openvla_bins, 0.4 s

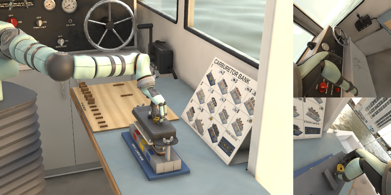R 39 74 1442, 0 92 39, 58 32 -75, 18, tips 12 24 103, 18 54 105, 3 55 105. L -669 -467 2152, 0 92 39, -63 30 -71, 81, tips 13 10 103, 18 -89 104, 3 -89 105. Base. Camera 786, 0 -92 -39

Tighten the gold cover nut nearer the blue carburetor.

128 127 128 128 132 129 8 129 129 128 128 128 128 128 127 128 128 128 128 128 128 128 255 128 128 128 128 128 128 128 128 128 128 128 128
